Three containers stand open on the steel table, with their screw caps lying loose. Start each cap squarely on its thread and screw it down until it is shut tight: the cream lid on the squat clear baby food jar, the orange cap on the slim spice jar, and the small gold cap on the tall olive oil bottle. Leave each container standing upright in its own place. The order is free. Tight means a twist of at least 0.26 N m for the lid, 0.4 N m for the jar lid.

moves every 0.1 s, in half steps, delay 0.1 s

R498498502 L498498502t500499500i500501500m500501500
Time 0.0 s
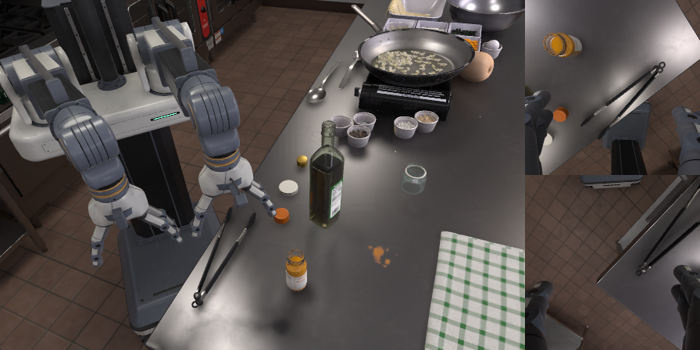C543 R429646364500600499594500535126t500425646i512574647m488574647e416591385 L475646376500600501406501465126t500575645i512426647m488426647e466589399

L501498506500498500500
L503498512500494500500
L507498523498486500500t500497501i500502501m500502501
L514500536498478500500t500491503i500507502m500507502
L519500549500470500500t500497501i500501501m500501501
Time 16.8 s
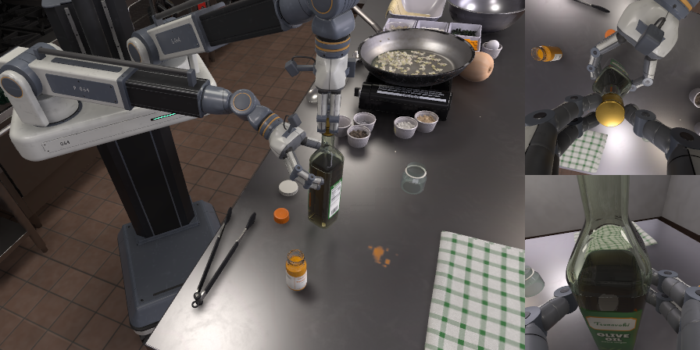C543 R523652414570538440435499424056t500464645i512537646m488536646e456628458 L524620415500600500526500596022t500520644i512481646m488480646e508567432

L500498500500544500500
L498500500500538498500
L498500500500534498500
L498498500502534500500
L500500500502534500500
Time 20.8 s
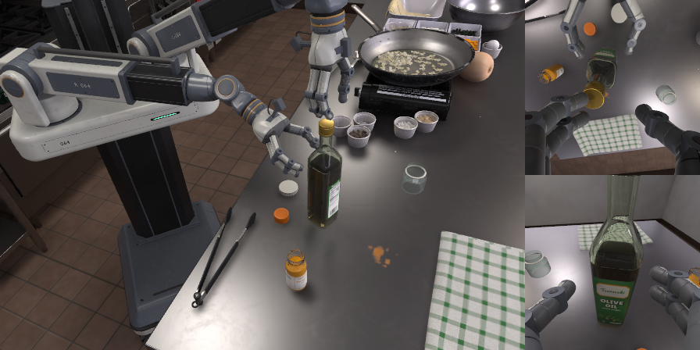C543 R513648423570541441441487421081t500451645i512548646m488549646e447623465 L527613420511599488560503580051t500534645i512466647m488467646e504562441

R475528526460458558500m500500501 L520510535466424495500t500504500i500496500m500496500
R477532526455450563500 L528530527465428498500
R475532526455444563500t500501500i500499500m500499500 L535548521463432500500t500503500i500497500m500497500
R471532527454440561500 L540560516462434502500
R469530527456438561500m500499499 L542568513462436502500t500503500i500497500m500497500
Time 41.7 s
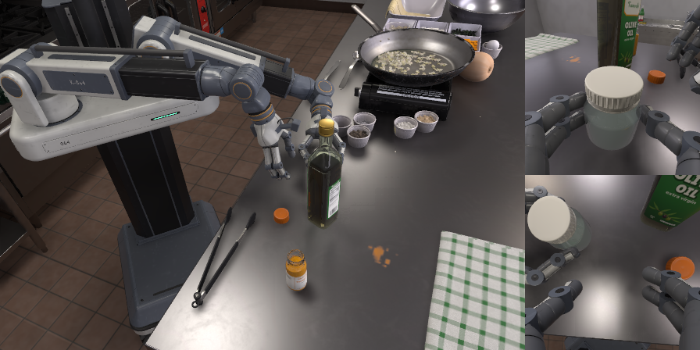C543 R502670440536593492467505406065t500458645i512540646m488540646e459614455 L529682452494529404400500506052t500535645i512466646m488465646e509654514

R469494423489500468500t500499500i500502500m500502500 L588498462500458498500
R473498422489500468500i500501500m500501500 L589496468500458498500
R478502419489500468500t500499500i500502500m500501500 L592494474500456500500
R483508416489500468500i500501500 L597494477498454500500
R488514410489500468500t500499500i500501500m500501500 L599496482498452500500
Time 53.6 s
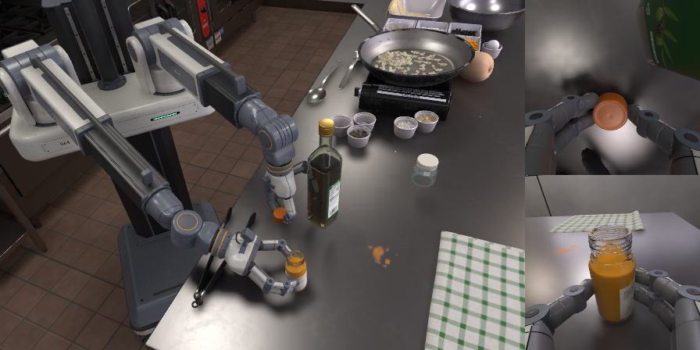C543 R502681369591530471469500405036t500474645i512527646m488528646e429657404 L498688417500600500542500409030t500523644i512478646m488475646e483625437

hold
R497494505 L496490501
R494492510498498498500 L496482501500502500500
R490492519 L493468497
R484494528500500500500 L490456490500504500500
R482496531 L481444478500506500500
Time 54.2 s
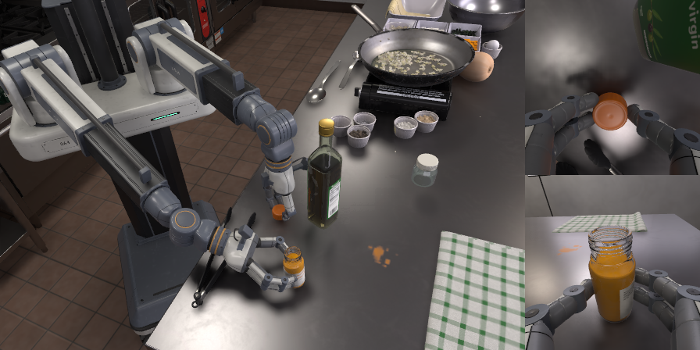C543 R500681371591529471470499405036t500474645i512527646m488528646e428656406 L497684416500600500541500409030t500523644i512478646m488475646e482622437

R485498526 L474436465500508500500
R491500516 L472434449500510500500
R495500507 L476438436500510500500
L485446423500510500500
L498452415500508500500
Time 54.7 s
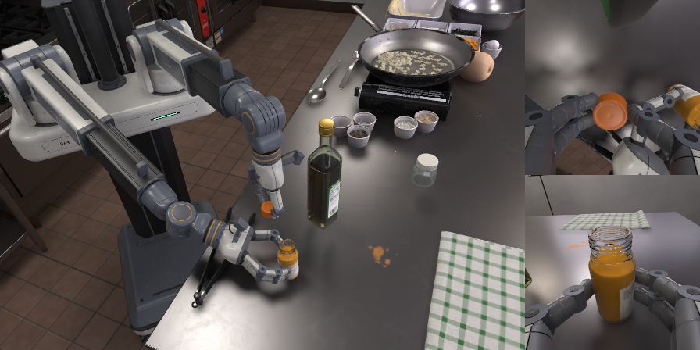C543 R498681376591529471470500405036t500474645i512527646m488528646e425656411 L491668403500600500533500406030t500523644i512478646m488475646e478609426

L507456410500508500500
L511458412500508500500
R498498502 L511466420
L508472435498504500500
L507478456498504500500
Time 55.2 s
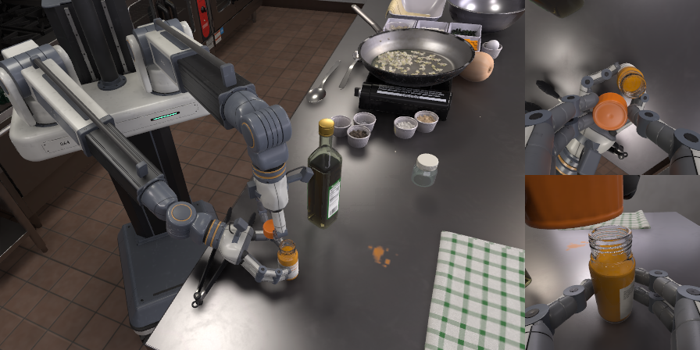C543 R498681376591529471470500405036t500474645i512527646m488528646e425656410 L494658379500600501527501404030t500523644i512478646m488475646e482600403

L504484472
L499492488
L498496498
hold
hold
L505502505498500498500
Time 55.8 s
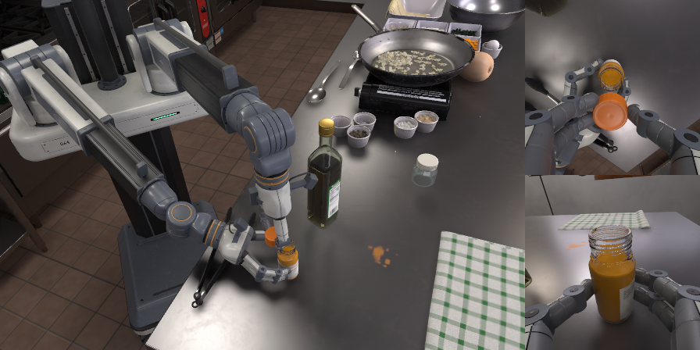C543 R498681376591529471470500405036t500474645i512527646m488528646e425657411 L495656374500600500526500403030t500523644i512478646m488475646e483597396

L512508508495498497500
L519518512493496495500
L526522515490496494500
L521522512
L510520508496498499500
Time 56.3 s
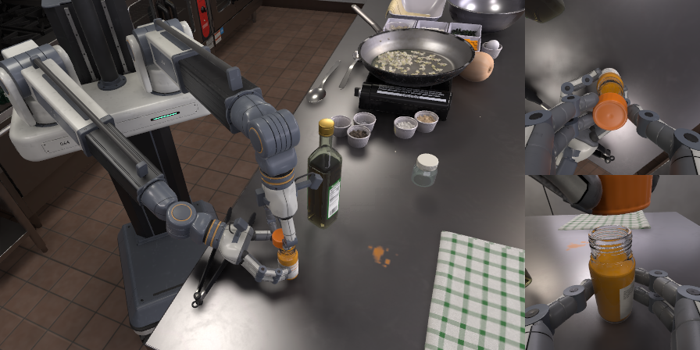C543 R498681376591529471470500405036t500474645i512527646m488528646e425657411 L499660376503600495528495404030t500523644i512478646m488475646e485601401

L503516503498498498500
L500510502
L500502500
L502498498
L502498498
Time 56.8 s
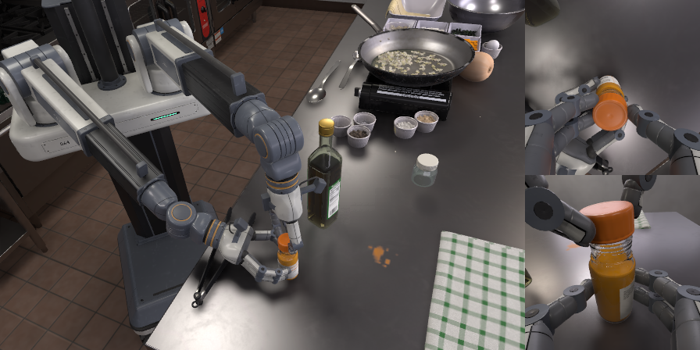C543 R498681376591529471470500405036t500474645i512527646m488528646e425657411 L501664376504600494529493405030t500523644i512477646m488475646e486605402

L502500498
L502498498502500502500
L500498498507500503500t500481493i500515495m500519494
L500500498507500505500t500478491i500518493m500522492
L500500500507500505500t500476490i500520493m500524492
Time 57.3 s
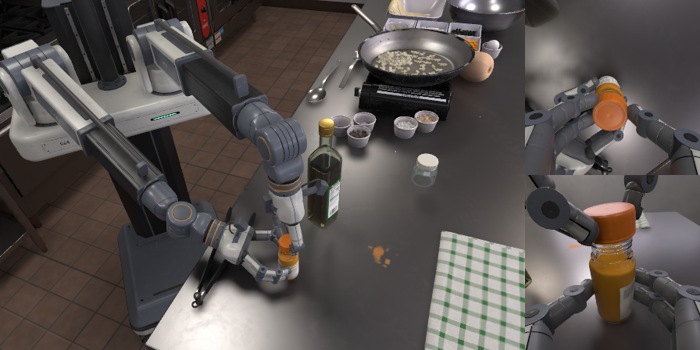C543 R498681376591529471470500405036t500474645i512527646m488528646e425656410 L501664376503600496529495404030t500523644i512477646m488475646e487605400

L500500502i500519493
L498502502502500502500m500523491
L498502502
Lt500481493i500514495m500519494
Lt500484494i500512496m500516495
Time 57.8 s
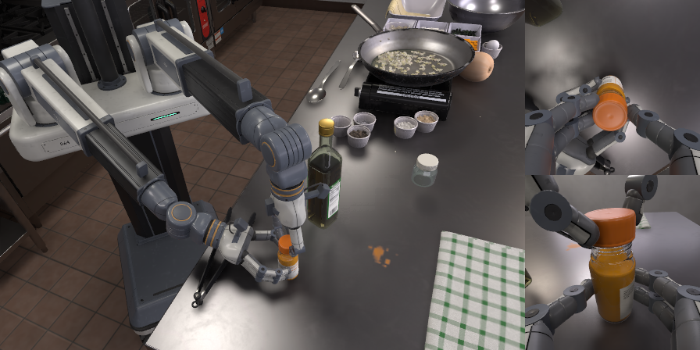C543 R498681376591529471470500405036t500474645i512527646m488528646e425657410 L501665376500600500529500404029t500523644i512478645m488475646e489605398

L498498502
hold
L498498500
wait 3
L498500502
hold
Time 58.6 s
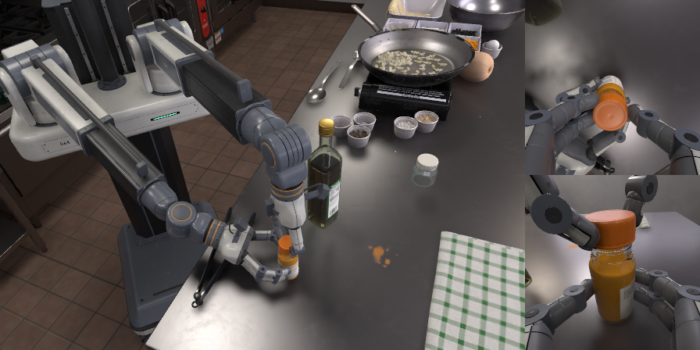C543 R498681376591529471470500405036t500474645i512527646m488528646e425657411 L501666376500600500529500404030t500523644i512478645m488475646e488606398

L500500500
L500500500500512500500
L498500500500534498500
L498500500500560498500
L498498498500584498500
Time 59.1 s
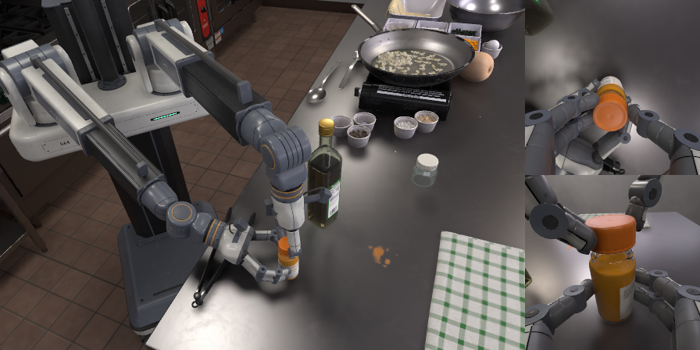C543 R498681376591529471470500405036t500474645i512527646m488528646e425657411 L501667376500600500512500401029t500523644i512479645m488475646e488606398

L496498499500598500500t500479492i500514495m500520493
L496498499500604500500t500476490i500517494m500523492
L496498501500606498500t500475490
L494500501500606498500i500517494
L494500501500604498500t500476490
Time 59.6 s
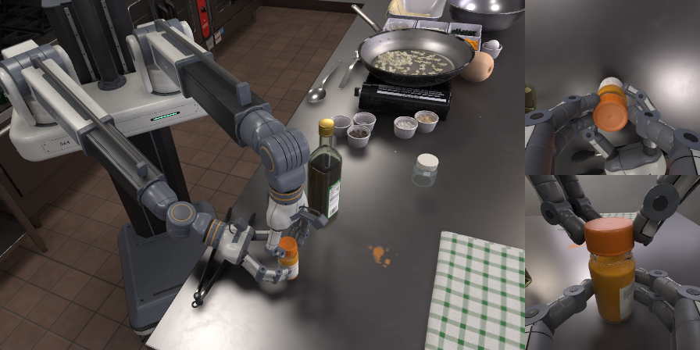C543 R498681376591529471470500405036t500474645i512527646m488528646e425656411 L500667375500600500428500431029t500523644i512479645m488475646e488607397

L495500503500604500500t500482493i500512496m500518494
L497500503500606500500t500481493m500519494
L497500505500606500500t500478491i500515495m500521493
L497500505500604500500t500475490i500517494m500523492
L497500505500604500500
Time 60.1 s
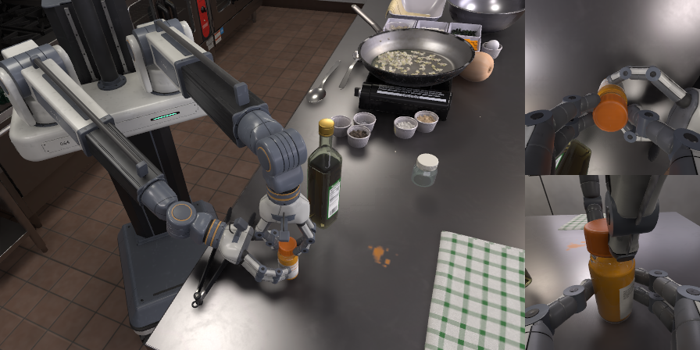C543 R498681376591529471470500405036t500474645i512527646m488528646e425657411 L499667375500600500402500521029t500523644i512479645m488475646e487607397

L499502504500606498500
L499500506500606498500
Rt500529487m500477493 L499500506500604500500
L501500506500604500500
L503500505500606500500
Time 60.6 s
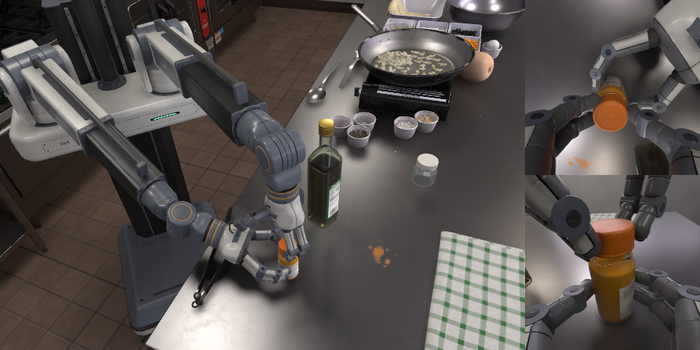C543 R498681376591529471470500405036t500474645i512527646m488528646e425657411 L499667376500600500462500592028t500523644i512479645m488475646e486607398

L503500505500606500500
L503500503500604498500
L503500503500592498500
L503500503500574498500
L503500503500556500500
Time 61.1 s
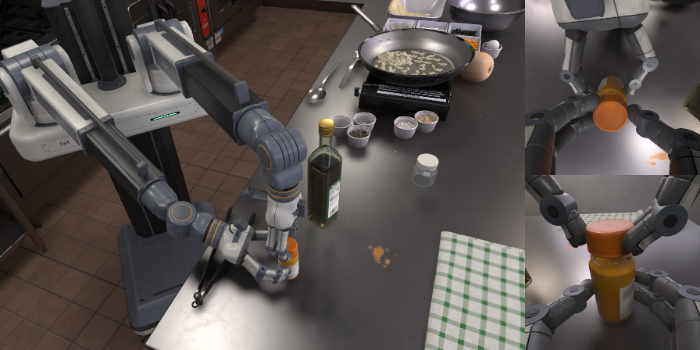C543 R498681376591529471470500405036t500474645i512527646m488528646e425657411 L500667377500600500550500587028t500523644i512479645m488475646e487607399

L502500502502544500500
L502500502502538500500
L502500502500534498500
L502500502500534498500
L502500502500534500500
